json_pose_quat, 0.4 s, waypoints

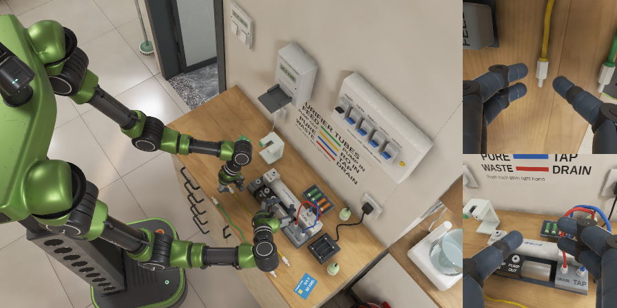R 675 -185 1133, 71 56 -42, 62 -78 0, 35, tips 0 -26 145, 12 26 146, -12 25 146. L 536 23 913, 8 4 -100, -92 -38 -9, 26, tips 0 22 146, 12 -20 146, -12 -21 147. Base. Camera 397 -701 2511, 9 48 -87, 98 -22 -1
{"right": {"position": [0.675, -0.185, 1.133], "rotation": [0.177, -0.796, -0.277, -0.508], "gripper": 0.035, "thumb": [0.000, -0.026, 0.145], "index": [0.012, 0.026, 0.146], "middle": [-0.012, 0.025, 0.146]}, "left": {"position": [0.536, 0.023, 0.913], "rotation": [0.038, -0.831, 0.554, -0.022], "gripper": 0.026, "thumb": [0.000, 0.022, 0.146], "index": [0.012, -0.020, 0.146], "middle": [-0.012, -0.021, 0.147]}, "base": [0.000, 0.000, 0.000]}

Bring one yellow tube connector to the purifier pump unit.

{"right": {"position": [0.674, -0.185, 1.134], "thumb": [0.000, -0.027, 0.145], "index": [0.012, 0.025, 0.146], "middle": [-0.012, 0.026, 0.146]}, "left": {"position": [0.537, 0.025, 0.875], "rotation": [0.005, -0.829, 0.559, -0.004], "index": [0.012, -0.021, 0.146]}}
